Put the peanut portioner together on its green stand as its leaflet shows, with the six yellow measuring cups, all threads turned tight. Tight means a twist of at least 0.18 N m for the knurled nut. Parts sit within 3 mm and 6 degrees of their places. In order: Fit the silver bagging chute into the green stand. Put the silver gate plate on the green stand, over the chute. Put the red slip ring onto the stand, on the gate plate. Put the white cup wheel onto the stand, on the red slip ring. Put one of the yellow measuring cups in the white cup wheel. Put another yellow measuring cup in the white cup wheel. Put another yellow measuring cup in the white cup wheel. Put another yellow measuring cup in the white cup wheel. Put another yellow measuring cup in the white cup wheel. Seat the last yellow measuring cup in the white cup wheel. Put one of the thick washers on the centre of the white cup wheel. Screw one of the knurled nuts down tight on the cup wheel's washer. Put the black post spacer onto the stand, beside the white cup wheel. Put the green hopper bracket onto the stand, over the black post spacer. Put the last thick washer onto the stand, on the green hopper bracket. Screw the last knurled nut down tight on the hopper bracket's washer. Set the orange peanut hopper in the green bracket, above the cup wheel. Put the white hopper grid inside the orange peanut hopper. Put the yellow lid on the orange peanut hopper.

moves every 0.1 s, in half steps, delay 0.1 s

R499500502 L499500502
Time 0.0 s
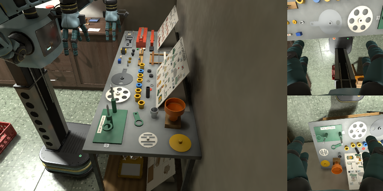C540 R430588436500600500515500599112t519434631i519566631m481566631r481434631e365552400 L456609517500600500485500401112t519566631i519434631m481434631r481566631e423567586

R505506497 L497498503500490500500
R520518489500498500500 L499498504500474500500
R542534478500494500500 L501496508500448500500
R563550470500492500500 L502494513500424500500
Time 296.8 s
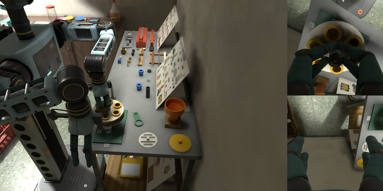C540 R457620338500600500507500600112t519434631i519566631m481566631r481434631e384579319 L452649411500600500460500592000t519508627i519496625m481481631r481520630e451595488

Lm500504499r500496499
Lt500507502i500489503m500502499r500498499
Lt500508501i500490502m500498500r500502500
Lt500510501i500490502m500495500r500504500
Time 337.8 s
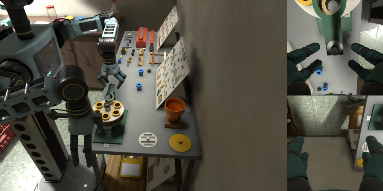C540 R457620338500600500507500600112t519434631i519566631m481566631r481434631e384580319 L459647446500600499402500520064t519541625i519461625m481461625r481539624e449593523

Li500479503m500479503r500521503
Lt500508500r500512500
hold
hold
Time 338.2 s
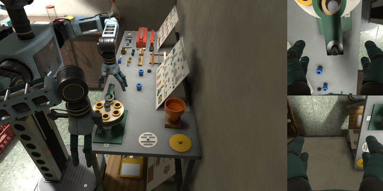C540 R457620338500600500507500600112t519434631i519566631m481566631r481434631e384580319 L459647446500600499402500520112t519565631i519435631m481435631r481565631e449593523

L497476503
L499454507500496500500t500494500i500506500m500507500r500493500
L511442530500480500500t500488500i500512500m500513500r500487500
L524448558502462501500t500489500i500512500m500512500r500488500
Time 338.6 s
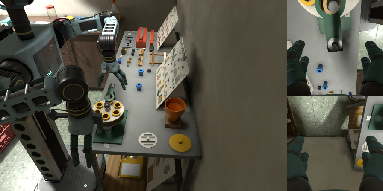C540 R457620338500600500507500600112t519434631i519566631m481566631r481434631e384580319 L459643447500600499402500519109t519563631i519437631m481438631r481562631e449592523

L538478588502440501500t500489500i500511500m500511500r500488500
L548508610500426500500t500489500i500511500m500512500r500488500
L553532622500418500500t500489500i500511500m500512500r500488500
L556544628500414500500t500489500i500511500m500512500r500488500
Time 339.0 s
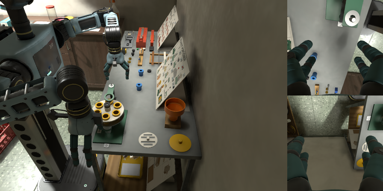C540 R457620338500600500507500600112t519434631i519566631m481566631r481434631e384580319 L465640460500600499401500487080t519547631i519451631m481453631r481547631e445590532

L556548628502412501500t500489500i500511500m500512500r500488500
L555548629503412500500t500489500i500511500m500512500r500488500
L555548629503412500500t500488500i500512500m500512500r500488500e451516560
L555548629503412500500t500495500i500511500m500505500r500495500
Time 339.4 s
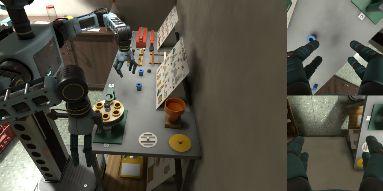C540 R457620338500600500507500600112t519434631i519566631m481566631r481434631e384580319 L475648480500600499418499443054t519534632i519464631m481467631r481533631e437595545

L558548629501412498500t500495500i500505500m500505500r500495500
L558548629501412498500t500498499m500502499r500498499
L558548629501410498500t500494498i500506498m500508498r500492498
L557548630503412500500t500499500i500501500m500501500r500499500
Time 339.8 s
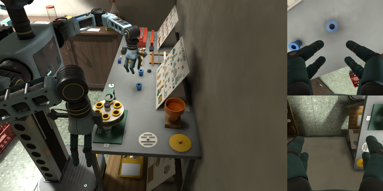C540 R457620338500600500507500600112t519434631i519566631m481566631r481434631e384580319 L484655500500600499454499411040t519527631i519471631m481472631r481528631e430597553

L556548628501412498500t500497500i500506499m500505500r500495500
L556548628501412498500t500501501i500500501m500498501r500502501
L556548628501412498500
L556548628501412498500i500498500
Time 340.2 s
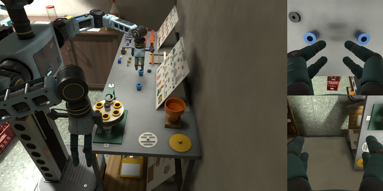C540 R457620338500600500507500600112t519434631i519566631m481566631r481434631e384580319 L493663520500600499500499400034t519525631i519475631m481475631r481525631e426600556

L556548622501414498500i500499500
L551550612501422498500e524512481
L539550586501440498500
L526546559501460498500
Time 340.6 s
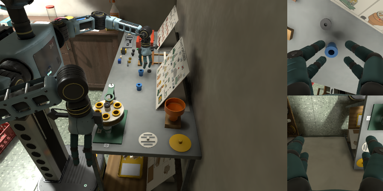C540 R457620339500600500507500600112t519434631i519566631m481566631r481434631e384580319 L502671538499600499544499410036t519526631i519474631m481474631r481526631e427603555

L514532530503478497500
hold
hold
hold
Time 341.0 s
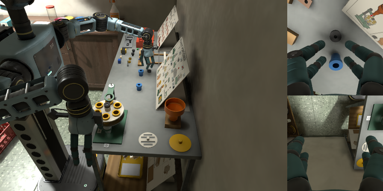C540 R457620339500600500507500600112t519434631i519566631m481566631r481434631e384580319 L504676544500600499556499417036t519526631i519474631m481474631r481526631e430604553

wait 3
L498498499
L500498497
hold
L498498499
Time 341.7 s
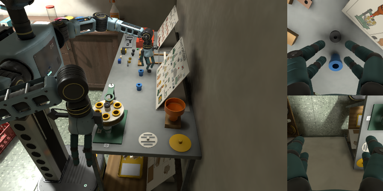C540 R457620339500600500507500600112t519434631i519566631m481566631r481434631e384580319 L505676544501600500556499417036t519526631i519474631m481474631r481526631e430604553

hold
hold
L497518500
L497538500
L497552500500500503500
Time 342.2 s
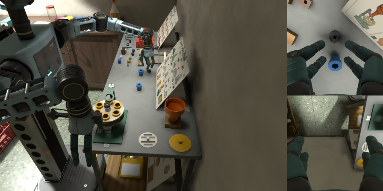C540 R457620339500600500507500600112t519434631i519566631m481566631r481434631e384580319 L505676544501600500556499417036t519526631i519474631m481474631r481526631e430605553

L496556502
L497548500
L496538499
L496522499
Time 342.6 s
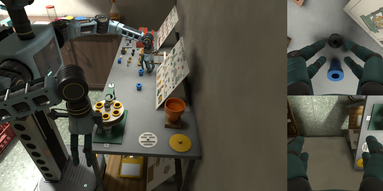C540 R457620339500600500507500600112t519434631i519566631m481566631r481434631e384580319 L505685544499600500556500417036t519526631i519474631m481474631r481526631e432608551

L496512499
hold
Lt500494500i500506500m500506500r500494500
Lt500497500i500502500m500503500r500498500
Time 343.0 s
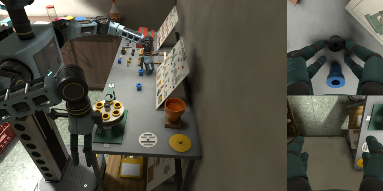C540 R457620339500600500507500600112t519434631i519566631m481566631r481434631e384580319 L504688544499600500556500417036t519526631i519474631m481474631r481526631e432609551

Lt500495498i500508498m500508498r500492498
Lt500494500i500505500m500505500r500495500
Lt500496500m500505500
Lt500502501i500499501m500503501r500497501
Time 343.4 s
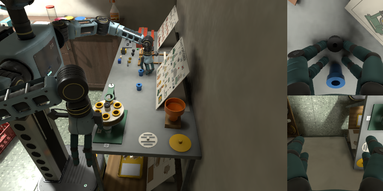C540 R457620339500600500507500600112t519434631i519566631m481566631r481434631e384580319 L504688544499600500556500417026t519521631i519479631m481480630r481520630e432609551

Li500499500m500504501r500496501
Lt500497499i500504499m500502499r500498499
Lt500491498i500511497m500507497r500493497
Lt500488496i500517494m500513494r500488494
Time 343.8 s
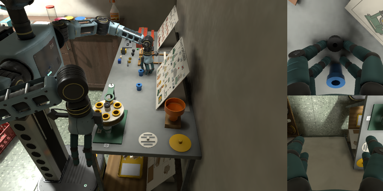C540 R457620339500600500507500600112t519434631i519566631m481566631r481434631e384580319 L504688544499600500556500417027t519522631i519478631m481484631r481517631e432609551

Lt500488496i500518493m500513494r500487494
Li500519493r500490496
Lm500505498r500495498
Lr500496499
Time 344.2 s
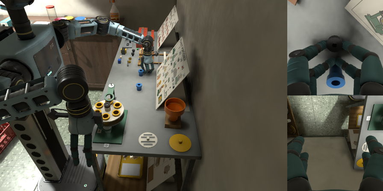C540 R457620339500600500507500600112t519434631i519566631m481566631r481434631e384580319 L504688544499600500556500417023t519519631i519480631m481494626r481507626e432609551

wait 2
L499480502
L498460499
L493432486500492500500
L485412471500482500500
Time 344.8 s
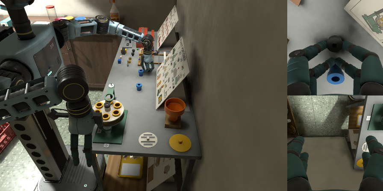C540 R457620339500600500507500600112t519434631i519566631m481566631r481434631e384580319 L505685543500600500556500417023t519519631i519480631m481494627r481507627e431608551

L474410441500464500500
L461418414500446500500
L454432391500432500500
L450438380499426502500
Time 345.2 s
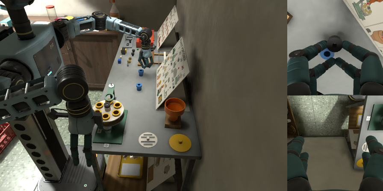C540 R457620339500600500507500600112t519434631i519566631m481566631r481434631e384580319 L501672534500600500571500430023t519519631i519480631m481494627r481507627e428603555

L448442376499424502500
L445444374499422502500
L445446374499422502500e520480483
L445446374499420502500e525476477
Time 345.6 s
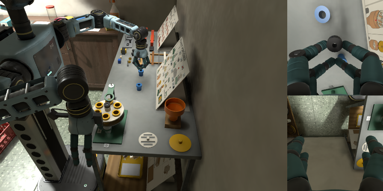C540 R457620338500600500507500600112t519434631i519566631m481566631r481434631e384580319 L494663517501600500591499459023t519519631i519480631m481494627r481507627e427600555

L446446372499422502500
L445446374499422502500
L446446372499422502500
L446444372499420502500
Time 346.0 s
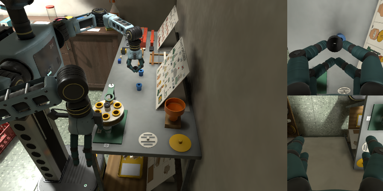C540 R457620338500600500507500600112t519434631i519566631m481566631r481434631e384580319 L485654495501600500600499506023t519519631i519480631m481494627r481507627e431597552

L445446374499420502500
L445446374499422502500
L445446374499422502500e546464428
L445446374499422502500
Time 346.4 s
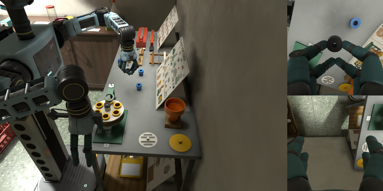C540 R457620338500600500507500600112t519434631i519566631m481566631r481434631e384580319 L477646475501600501588499547023t519519631i519480631m481494627r481507627e438593543

L447444375497422500500
L447446375497422500500
L447450378497424500500
L450456386499428502500
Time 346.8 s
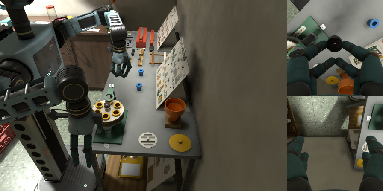C540 R457620338500600500507500600112t519434631i519566631m481566631r481434631e384580319 L469637455501600500562499579023t519519631i519480631m481494627r481507627e445587530

L459476409499442502500
L471498436497458500500
L480510465
hold
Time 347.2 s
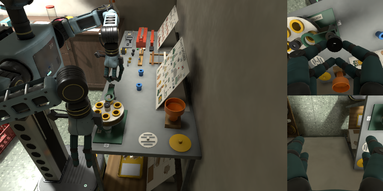C540 R457620338500600500507500600112t519434631i519566631m481566631r481434631e384579319 L464634441500600501535499594023t519519631i519480631m481494627r481507627e449583517

hold
L497500500
hold
hold
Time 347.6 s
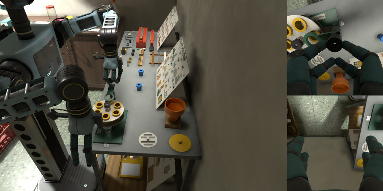C540 R457620338500600500507500600112t519434631i519566631m481566631r481434631e384579319 L463635440501600500532500595023t519519631i519480631m481494627r481507627e449583515

hold
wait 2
L498500506
hold
hold
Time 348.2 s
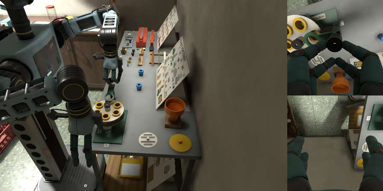C540 R457620338500600500507500600112t519434631i519566631m481566631r481434631e384580319 L463635440500600500532500595023t519519631i519480631m481494627r481507627e449583515

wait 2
L497500503
L499506504499498502500
L498510506
L498514506
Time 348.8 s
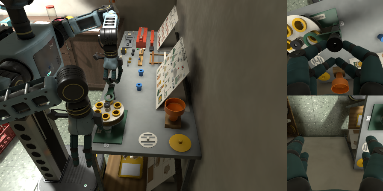C540 R457620338500600500507500600112t519434631i519566631m481566631r481434631e384580319 L463635440500600499532500595023t519519631i519480631m481494627r481507627e449583516

L499514504
L497514503
L497514503
L497514503
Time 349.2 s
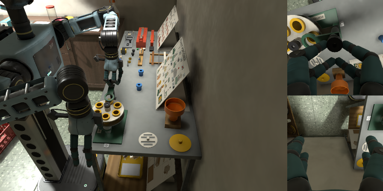C540 R457620338500600500507500600112t519434631i519566631m481566631r481434631e384580319 L463638440500600499532501595023t519519631i519480631m481494627r481507627e449584516

L497512503
L497510503
hold
hold
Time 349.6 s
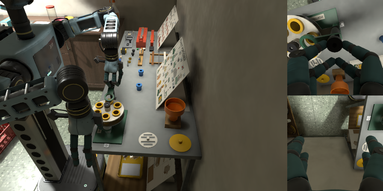C540 R457620338500600500507500600112t519434631i519566631m481566631r481434631e384580319 L463640441500600499532501595023t518519631i519480631m481494627r481507627e449585517

hold
hold
L496498499500526500500t500488496i500521492m500506497r500494497
L494498495500556500500i500522491m500507497r500493497
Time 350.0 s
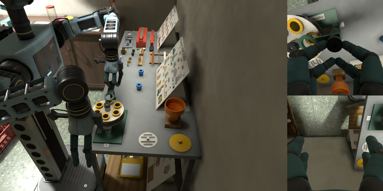C540 R457620338500600500507500600112t519434631i519566631m481566631r481434631e384580319 L463640440500600499532501595023t518519631i519480631m481494627r481507627e449585517

L491498489500592500500t500487496
L486500485500618500500
L480500486500634500500
L478500489500642500500
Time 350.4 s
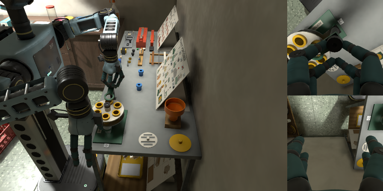C540 R457620338500600500507500600112t519434631i519566631m481566631r481434631e384580319 L462640438499600500572501569023t518518631i519480631m481494627r481506627e450587515

L475500492500646500500
L474498496500646500500
L473498501500646500500
L474500506499646502500
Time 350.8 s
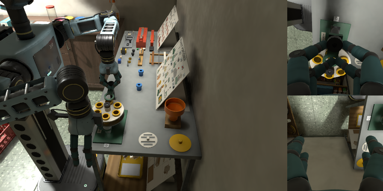C540 R457620338500600500507500600112t519434631i519566631m481566631r481434631e384580319 L458640437499600501600501497023t518519631i519480631m481494627r481506627e451589513

L475498510499646502500
L477500514500646500500
L480500520500646500500e498506514
L483500523500646500500
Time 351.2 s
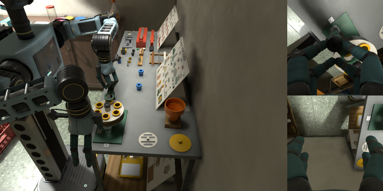C540 R457620338500600500507500600112t519434631i519566631m481566631r481434631e384579319 L455640438499600501568501427023t518518631i519480631m481494627r481506627e451591514

L489498525500646500500
L493500526500646500500
L498500527500646500500
L502500525500646500500
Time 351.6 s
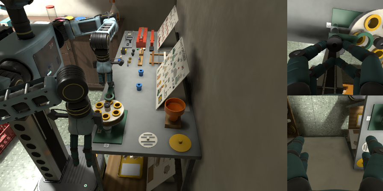C540 R457620338500600500507500600112t519434631i519566631m481566631r481434631e384579319 L453640442500600501496501400023t518518631i519480631m481494627r481506627e450592517

L506498524502646501500
L510500522500646500500
L514500520500646500500
L518500516500646500500
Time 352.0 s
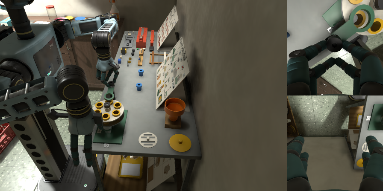C540 R457620338500600500507500600112t519434631i519566631m481566631r481434631e384580319 L455640445501600501426501433023t518518631i519480631m481494627r481506627e450594520

L519498511500648500500
L522498505500648500500
L521500503500646500500
L521500497500646500500
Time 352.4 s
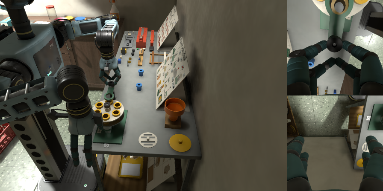C540 R457620338500600500507500600112t519434631i519566631m481566631r481434631e384580319 L458640447501600500400501506023t518518631i519480631m481494627r481506627e450596522

L519500493500646500500
L518498489500644500500
L513498488500630500500
L508500488498608499500t500490497i500516495m500505498r500495498
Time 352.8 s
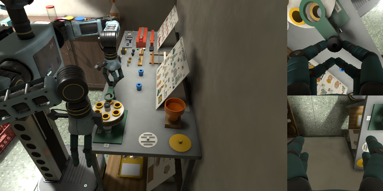C540 R457620338500600500507500600112t519434631i519566631m481566631r481434631e384580319 L462640445500600500433500575023t518518631i519480631m481494627r481506627e450598521

L504500493498572499500t500497499i500506498m500502499r500498499
L500500497498540499500t500501500i500499500m500499500r500501500
Lt500503500i500497500m500497500r500503500
Lt500505500i500496500m500495500r500505500
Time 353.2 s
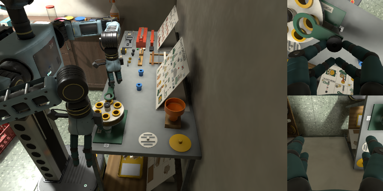C540 R457620338500600500507500600112t519434631i519566631m481566631r481434631e384580319 L463640444500600499467501594026t518520631i519478631m481493627r481508627e450598519

Lt500507500i500493500m500487502r500513502
Lt500504500i500495500m500486503r500514503
Li500500499m500488503r500512503
L497498503500496500500i500502500m500492502
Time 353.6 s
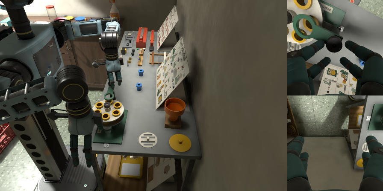C540 R457620338500600500507500600112t519434631i519566631m481566631r481434631e384580319 L463640444500600499468501595038t518526631i519472631m481481629r481520629e450598519

L495498506500472500500r500504501e499488502
L492498509500442500500e498490509
L488498514500406500500m500498500
L484498515500378500500
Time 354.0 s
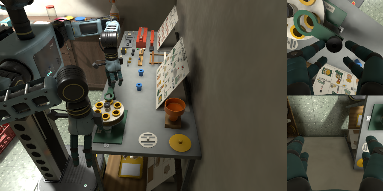C540 R457620338500600500507500600112t519434631i519566631m481566631r481434631e384580319 L462640444500600499452501588036t518526631i519474631m481476631r481524631e450597519

L481500516500360500500r500501500
L478500513500352500500
L477498509500350500500
L475498505500348500500
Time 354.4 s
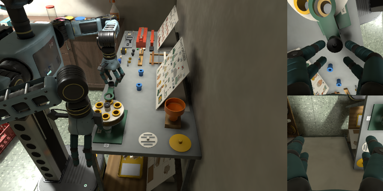C540 R457620338500600500507500600112t519434631i519566631m481566631r481434631e384579319 L460640446501600500405501533036t518526631i519474631m481474631r481525631e450597521

L473498501500348500500
L474500496500348500500e501488493
L477500490500348500500e502486489
L480500486500348500500e503486484
